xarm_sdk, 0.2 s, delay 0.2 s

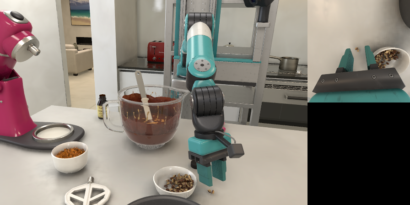R 852 15 56, 17 16 -97, 68 -73 0, 32. Camera 1377 -13 418, -92 -22 -32, -23 97 1
arm.set_servo_cartesian([851.8, 14.5, 56.5, 180.0, -13.3, 43.1])
arm.set_gripper_position(292)

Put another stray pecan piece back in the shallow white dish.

arm.set_servo_cartesian([849.9, 22.0, 35.9, 180.2, -14.0, 42.1])
